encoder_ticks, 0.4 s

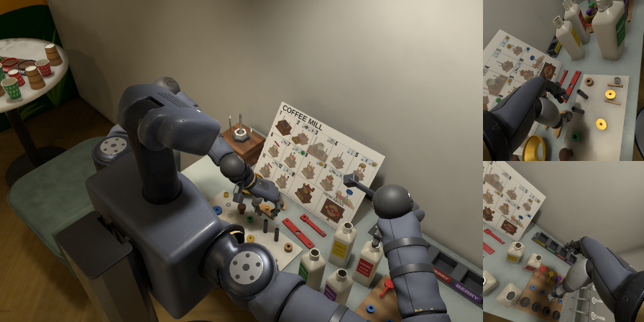R joints 105 85 -87 131 -104 77 -133, 440 -329 1140, 0 0 -100, 100 0 0, 96, tips 15 -12 123, 21 106 124, 4 106 125, -13 107 122, -28 104 102. L joints 88 35 -118 124 34 -46 69, 413 32 909, 0 0 -100, -70 72 0, 26, tips 15 -26 124, 23 -67 126, 6 -67 126, -10 -40 66, -21 -39 60. Torso joints 748. Base. Camera -221 -497 1939, 51 51 -70, 70 -71 -1
3247,3015,1055,3535,866,2925,538,96,15,-12,123,21,106,124,4,106,125,-13,107,122,-28,104,102,3050,2452,704,3464,2430,1519,2830,26,15,-26,124,23,-67,126,6,-67,126,-10,-40,66,-21,-39,60,748,0,0,2048

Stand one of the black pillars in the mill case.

3247,3015,1055,3535,866,2925,538,96,15,-12,123,21,106,124,4,106,125,-13,107,122,-28,104,102,3041,2452,703,3459,2420,1522,2830,26,15,-26,125,23,-67,126,6,-67,125,-10,-40,66,-21,-39,59,748,0,0,2048
